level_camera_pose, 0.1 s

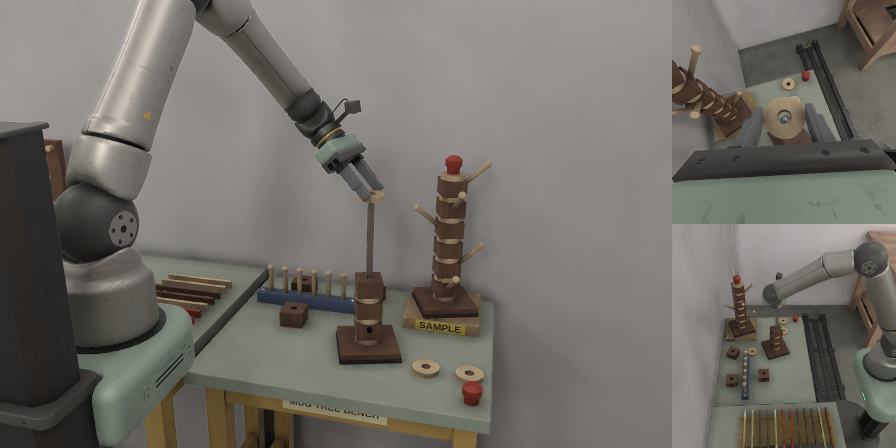R 71 314 1137, 62 72 -31, -45 0 -89, 53. Base. Camera 1391, 0 32 95, 100 -1 0
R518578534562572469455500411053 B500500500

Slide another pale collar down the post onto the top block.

R518581534562572469455500411043
